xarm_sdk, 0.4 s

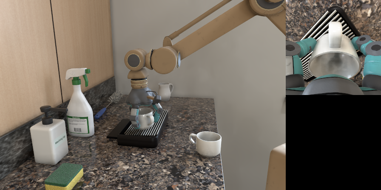R 503 417 88, -5 -5 -100, 45 89 -6, 71, tips 0 -44 119, 41 24 119, -40 23 119. Camera -202 831 404, 83 -49 -27, -51 -86 -3
arm.set_servo_cartesian([503.2, 417.4, 88.0, -176.3, -1.2, 153.0])
arm.set_gripper_position(457)
arm.move_thumb(0.0, -44.3, 118.8)
arm.move_index(40.9, 23.6, 119.3)
arm.move_middle(-40.4, 23.4, 119.2)

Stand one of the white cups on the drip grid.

arm.set_servo_cartesian([502.6, 417.2, 83.6, -176.3, -1.2, 153.0])
arm.set_gripper_position(469)
arm.move_thumb(0.0, -45.3, 118.8)
arm.move_index(42.1, 23.7, 119.5)
arm.move_middle(-41.7, 23.5, 119.3)
